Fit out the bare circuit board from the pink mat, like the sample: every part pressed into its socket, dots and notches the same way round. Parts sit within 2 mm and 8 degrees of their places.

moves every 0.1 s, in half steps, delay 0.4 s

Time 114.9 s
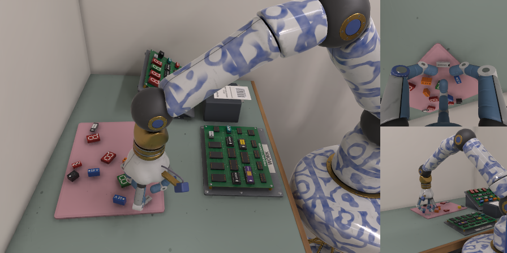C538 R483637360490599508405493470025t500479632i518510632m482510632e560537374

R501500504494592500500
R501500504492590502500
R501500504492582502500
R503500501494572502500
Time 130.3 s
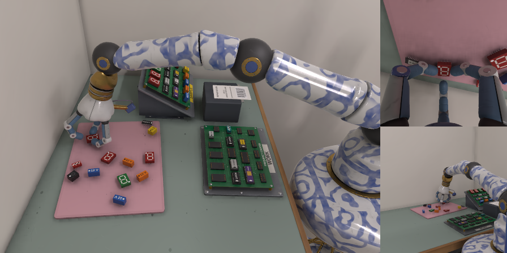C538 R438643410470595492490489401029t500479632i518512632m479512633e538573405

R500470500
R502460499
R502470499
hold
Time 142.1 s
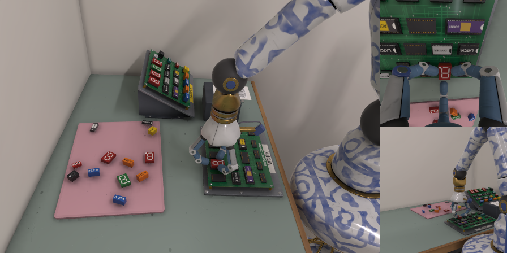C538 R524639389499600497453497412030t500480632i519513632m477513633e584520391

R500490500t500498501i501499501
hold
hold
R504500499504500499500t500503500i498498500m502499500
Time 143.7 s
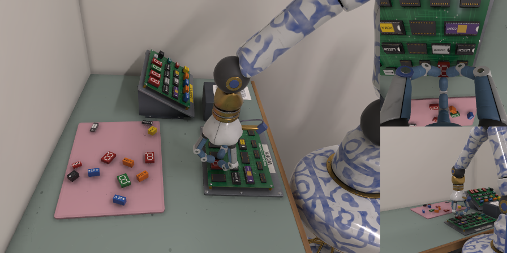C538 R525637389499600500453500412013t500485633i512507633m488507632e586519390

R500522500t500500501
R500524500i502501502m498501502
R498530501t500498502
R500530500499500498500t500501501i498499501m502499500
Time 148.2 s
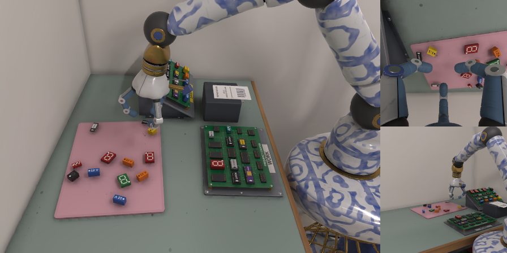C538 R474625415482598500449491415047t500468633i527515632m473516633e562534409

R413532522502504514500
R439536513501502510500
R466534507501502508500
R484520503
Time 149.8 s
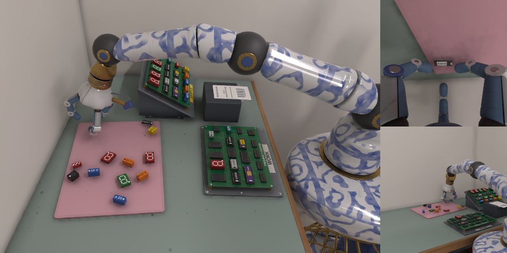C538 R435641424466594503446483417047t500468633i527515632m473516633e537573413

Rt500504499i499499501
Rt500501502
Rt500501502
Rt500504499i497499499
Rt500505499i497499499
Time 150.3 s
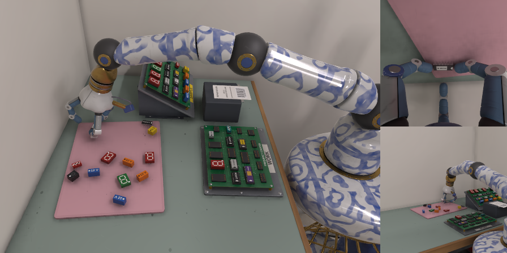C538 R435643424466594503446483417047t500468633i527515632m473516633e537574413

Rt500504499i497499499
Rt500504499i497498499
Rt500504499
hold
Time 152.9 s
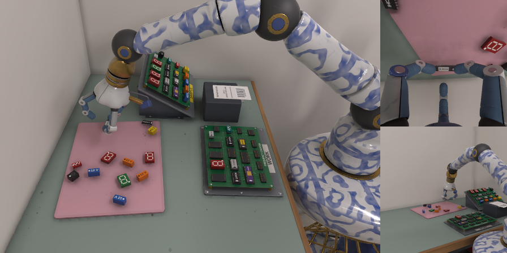C538 R449634416465594503446483417042t500474634i525516633m473516633e548549410

R504526499
R500520500
R500514500
R500508500
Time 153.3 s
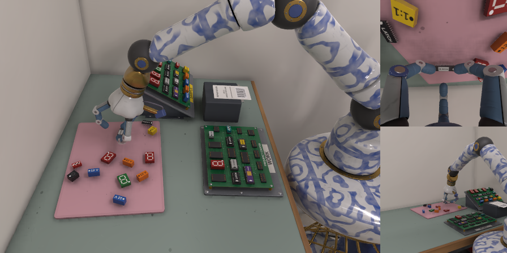C538 R457638413465594503446483417042t500474634i525516633m473516633e553543408

hold
hold
hold
hold
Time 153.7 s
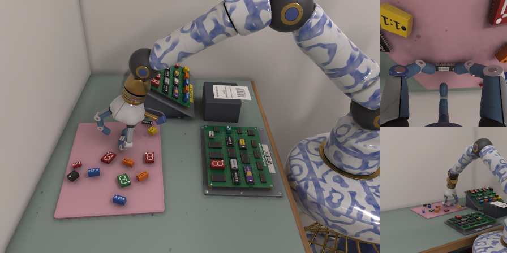C538 R457643412466594503446483417042t500474634i525516633m473516633e551545408

hold
R501500502
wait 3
Rt500501499i499498499
Rt500501500i499500500
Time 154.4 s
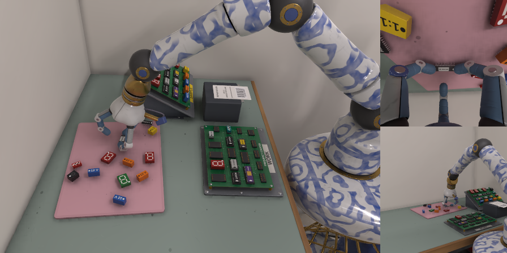C538 R457643412466594503446483417042t500475634i524516633m473516633e551545408

Rt500499500i501501500m499501501
Rt500498500i502501500m498501502
Rt500497500i503501500m497502503
Rt500497500i503501501
R500500500t500496500i502500500m500500499
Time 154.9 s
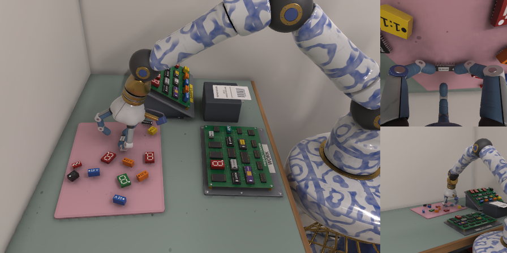C538 R457643413466594503446483417042t500474633i524516633m473516633e551545408

Ri501499500m502499498
Rm502499498
Rt500499500
R500496500
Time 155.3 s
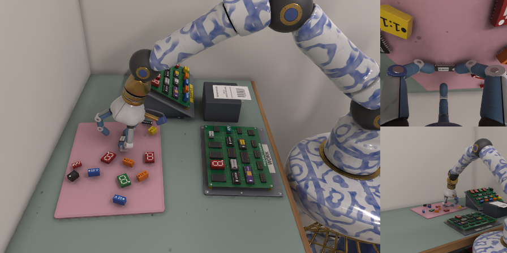C538 R457643413466594503446483417048t500471634i527518633m470517636e551545408

R500492500
R500480500
R500464500
R500466500
R502482499
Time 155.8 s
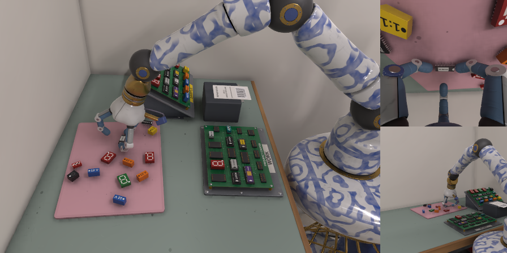C538 R457643413466594503446483417049t500468634i528517633m472516633e551545408

hold
hold
hold
R500498500499518496500t500504499i495497499m505497499
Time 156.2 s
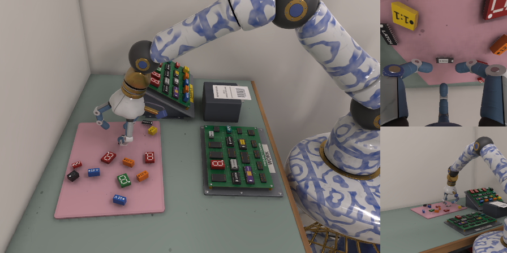C538 R457637413466594503446483417049t500468634i528517633m472516633e553543408

R500498500498538492500t500510499i491494499m510494499
R501500502496560487500t500510499i491494499
R501500504494576483500i496497500m505497500
R503498503491588484500t500501500i498499500
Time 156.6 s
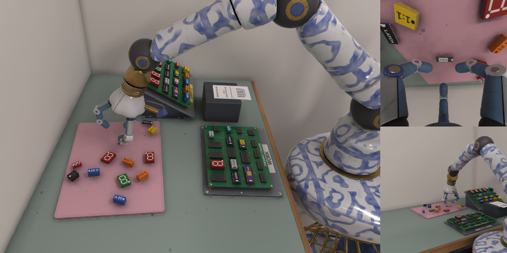C538 R458637413466594503445483418048t500468634i528517633m472516633e553542408

R503498501489594485500t500502499i496498498m504498498
R503500503485596486500t500499500i498499500m502499500
R503502503482594489500t500501499i497498499m503498498
R504502505481586494500t500506497i491495495m509495495
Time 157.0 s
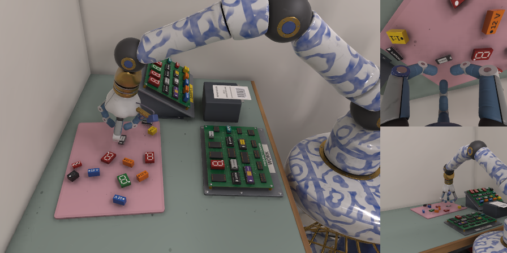C538 R458636413480597512412488453028t500479632i520511632m481511633e549547401

R504502505484576495500t500501500i499499500m501499500
R501504504487558498500t500505498i494497497m506497497
R501504502492540501500t500498502i505503503m495503503
R500500500496520501500
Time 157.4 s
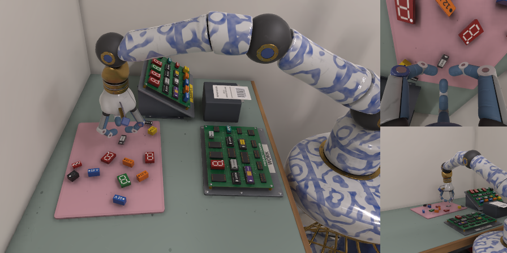C538 R459636413497600508402495521023t500479632i516509631m484509631e542558399

R500498500498506501500
hold
hold
R503510501
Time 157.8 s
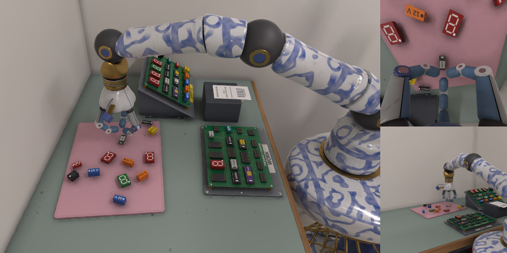C538 R460637414500600501418500557017t500482631i514508631m486508631e540562402

R505522503
R504526501499498498500
R502524499
R500520500
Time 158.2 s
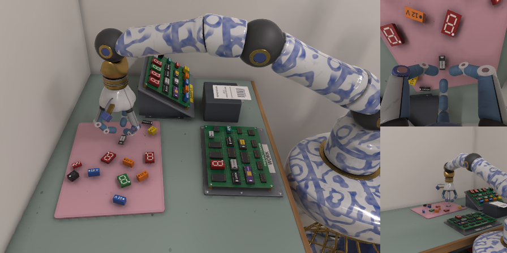C538 R460637414500600500418500557024t500480632i517510632m483510632e540562403

R500514500
R500508500
hold
hold
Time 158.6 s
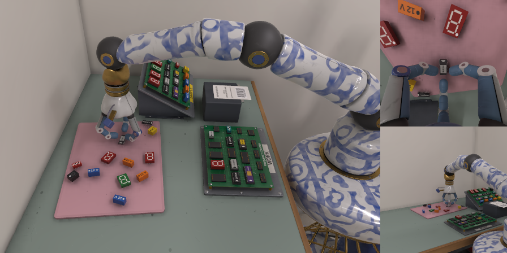C538 R461643414501600500418501557024t500480632i517510632m483510632e540563403

hold
Rt500502502i499499501
Ri497498498
Rt500503500i497498498
Rt500504498i497498498
Rt500504498i497498498
Rt500504498
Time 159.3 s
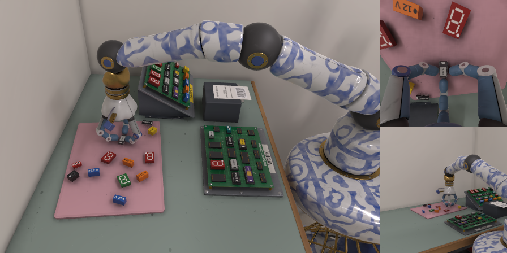C538 R461644414501600500418501557023t500481633i517510632m483510632e539564403

hold
hold
hold
R500496500
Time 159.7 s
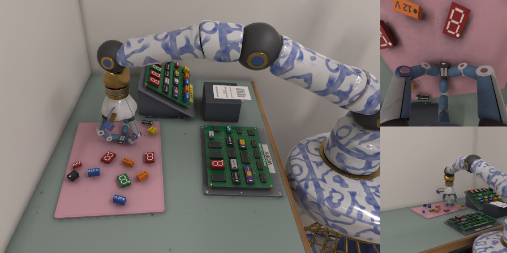C538 R461644414501600500418501557020t500483633i515509631m483510632e539564403

R500488500i498497498
R500468500
R503454501
R503466501
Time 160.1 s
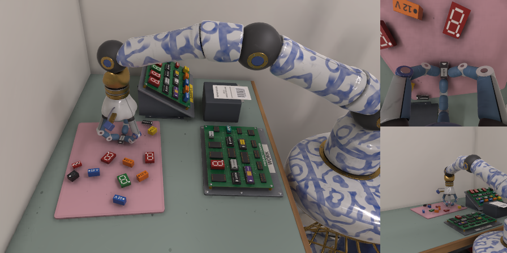C538 R461644414501600500418501557020t500484633i514510631m483510632e539564403

R500486500
hold
hold
R512482498
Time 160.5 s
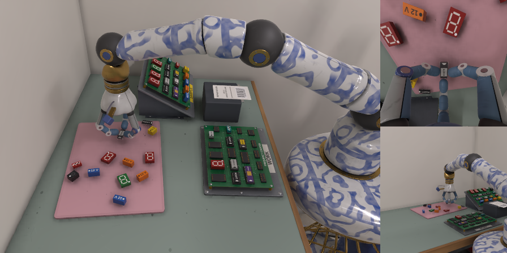C538 R461638414500600500418501557020t500484633i514510631m483510632e540562403

R526464496
R553456489501498502500
R577460486500496500500
R599468483500494500500e577402473
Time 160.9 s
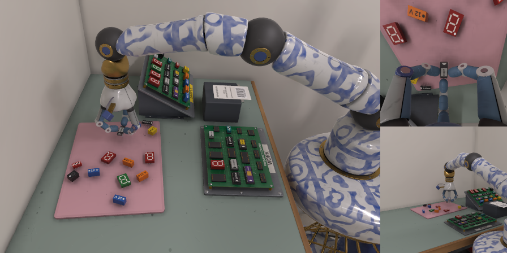C538 R461637414501600500418501557020t500484633i514510631m483510632e540562403

R609476479
R615482478499496498500
R615488480499496498500
R615494478501494497500
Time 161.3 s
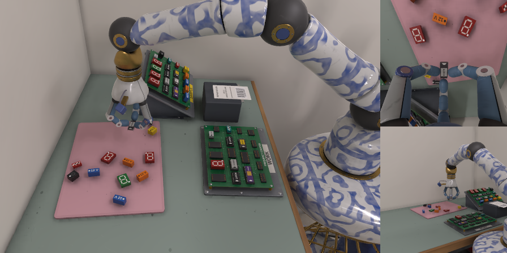C538 R471629412499600500417500556020t500484633i514510631m483510632e550546400

R615498478501494497500
R615504480
R615508480499496498500
R615512478
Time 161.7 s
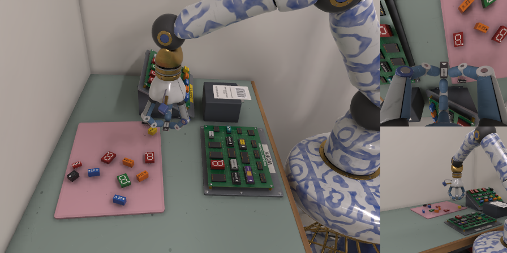C538 R494625408498600500415499553020t500484633i514510631m483510632e569528396

R609518479501496497500
R598526483501496497500
R582532486499496498500
R555532488
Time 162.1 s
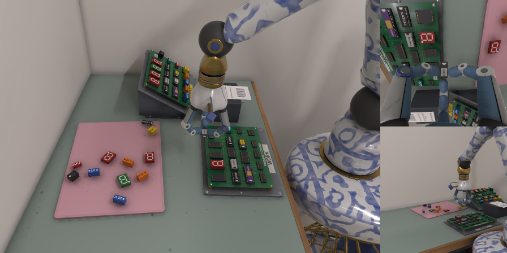C538 R519625403498600500413498550020t500484633i514510631m483510632e589518397

R529530493499498498500
R512518498
hold
R500500500
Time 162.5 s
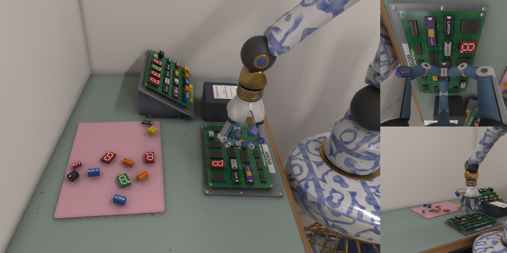C538 R540631399498600500412498547020t500484633i514510631m483510632e603514400

hold
hold
hold
R500502506
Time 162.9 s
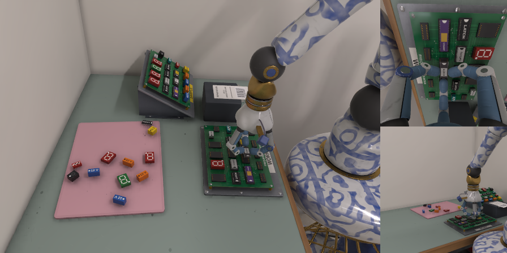C538 R544635398499600500411499547020t500484633i514510631m483510632e603514400

R501504508
R502508506
R501510502502500499500
R500512500
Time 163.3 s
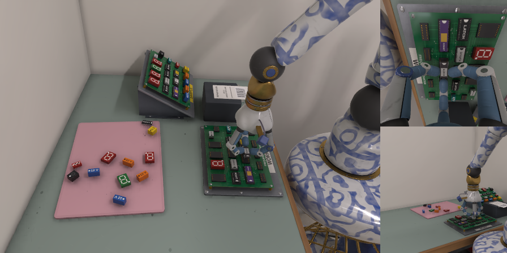C538 R544635398499600500412499547020t500484633i514510631m483510632e603514400

R500514500
R500512500
R500508500
R500506500
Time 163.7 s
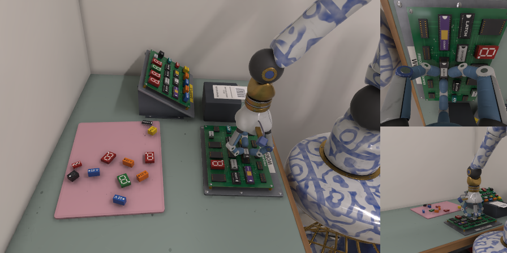C538 R544637400499600501412499547020t500484633i514510631m483510632e601514400

R500506500
hold
R500502500
hold
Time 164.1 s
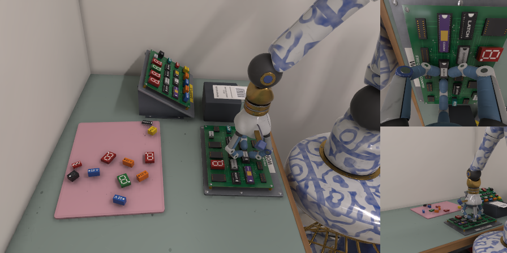C538 R544639400499600501412499547020t500484633i514510631m483510632e599515399

hold
R500500500
R500498500
R500498500500496500500
R500498500502492499500
R500502500502494499500
R500504500
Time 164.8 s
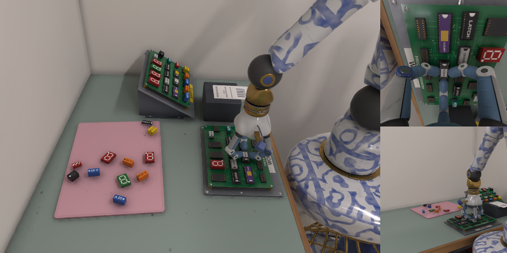C538 R544640400499600501412499547019t500484633i514510631m483510632e599515399

R500504500
Ri499498499
hold
R500502500
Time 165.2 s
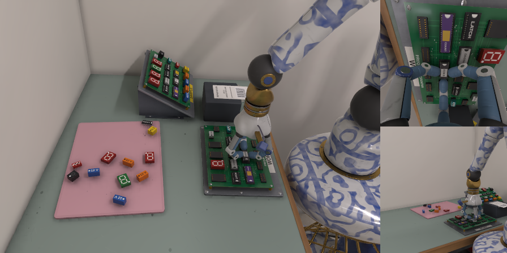C538 R544640400500600502410499543019t500484633i514510631m483510632e599515399

hold
hold
Rt500501499i499499499
R500500500t500500499i499500500m500500501
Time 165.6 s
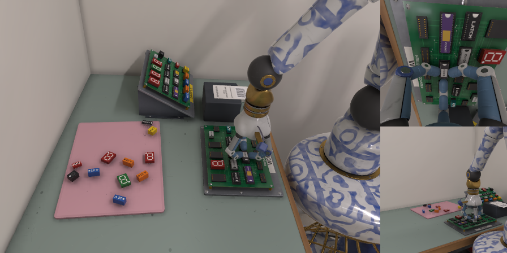C538 R544640400500600502410499543019t500484633i514510631m483510632e598515399

R498500501t500499500i501501500m499501500
Rt500498500i502501500m498501500
R498496501t500498500m497502500
R500492500t500498500i501500500
R500488500t500497500m499501500
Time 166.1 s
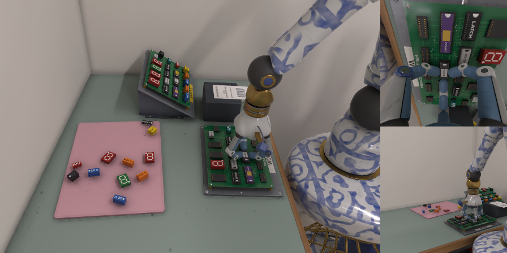C538 R544640400500600502410499543019t500484633i514510631m483510632e598515399

R500486500i501499501m501500501
Rm501499501
Ri501500502
Ri501500501
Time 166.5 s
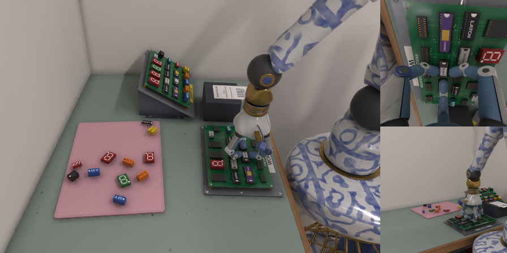C538 R544639400500600502410499543024t500482633i516511631m481511632e599515399

hold
Rt500503500i498498500m502499500
R500500494498500501500t500505500i496497500m504498500
R501500489496500499500t500505500i496497500m504498500
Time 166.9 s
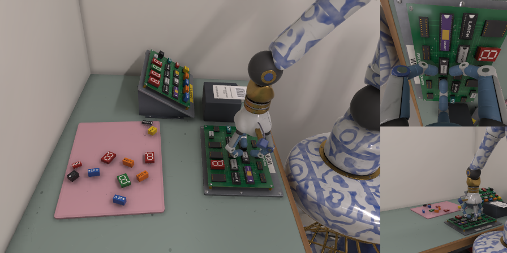C538 R544637400500600502410499543025t500480633i517511633m482510633e600515399

R499500492t500504500i496497500m504498500
Rt500504500i495498500m504498500
R500500500t500504500i495498500m504497500
Rt500504500i496498500m504497500
Rt500501499i498499499m502499499
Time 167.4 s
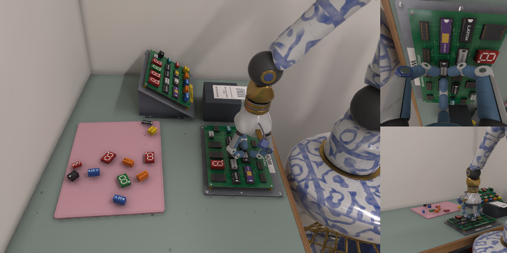C538 R544637398500600500410500543016t500484633i514508633m485508633e600515399

R500502500t500503498i495497497m505498497
R500506500t500501499i499499499m502500499
R500510500t500503499i496498498m504498498
R500516500t500505497i494496496m506496496
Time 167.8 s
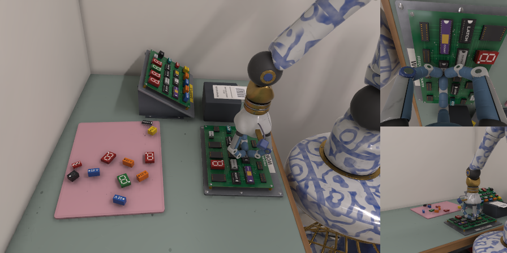C538 R544637398500600500410500543006t500489633i509505633m490505633e600515399

R500520500t500506497i493496495m507496495
R500526500t500499502i502501502m499500502
R502530499t500498502i502501502m499501502
R500528500t500500502i499499501m502499501
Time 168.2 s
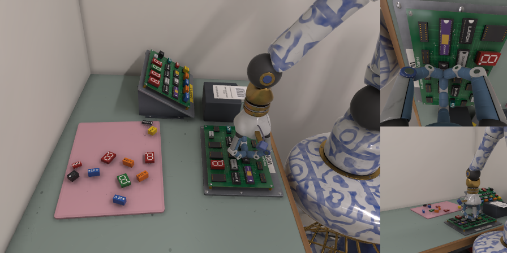C538 R544639398500600500410500543001t500491631i507504631m492504631e599515399

R500528500t500503501i496497499m505497499
Rt500504500i494497498m506497498
hold
R500524500
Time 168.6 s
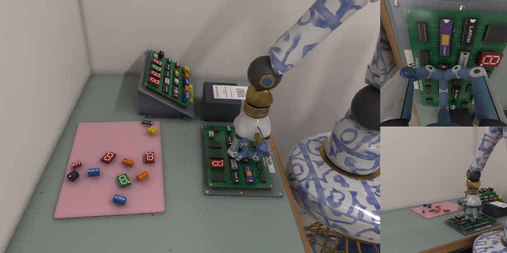C538 R544640398499600500410499543000t500492628i506503628m493504628e597515398

R500508500t500501501i497498500m503498500
R500492500t500496503i503502503m498501503
R500480500t500493504i507504504m494504504
R500470500t500493503i507504503
R500466500
R500466500
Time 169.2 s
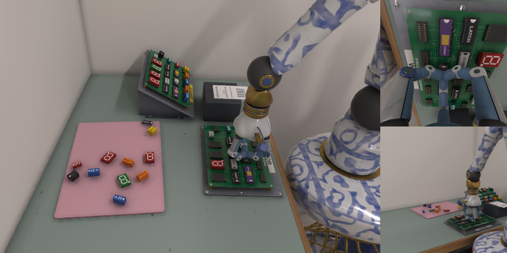C538 R544640398500600500410500543000t500492629i506503628m493504629e598515398

R500478500
hold
hold
hold
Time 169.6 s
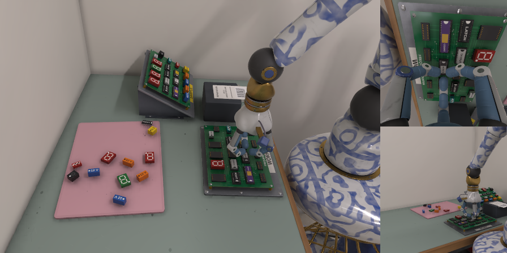C538 R544635398500600500410500543013t500485633i512507632m488507632e603514400

R482488497502488499500t500498500i503502500m497501500
R458478493502476499500
R428476485504462499500m498501500
R405480480504452501500
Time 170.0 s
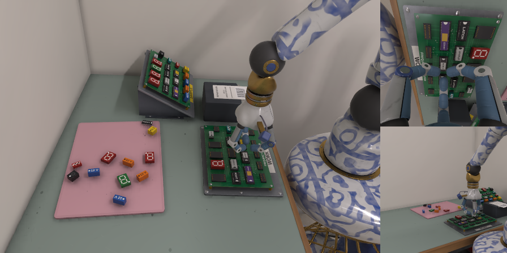C538 R544632398500600500410500543015t500484633i513507632m487508632e605514401

R386486478504444501500
R377490477504440501500
R372494474505440503500
R374498474506438504500
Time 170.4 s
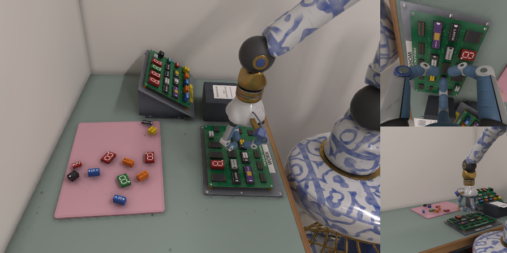C538 R536628397500600501404500528020t500482633i516509632m485509633e600515399

R374500475504438505500
R374502475504438505500e417556485
R372506476504438507500e418564487
R372510474502438508500
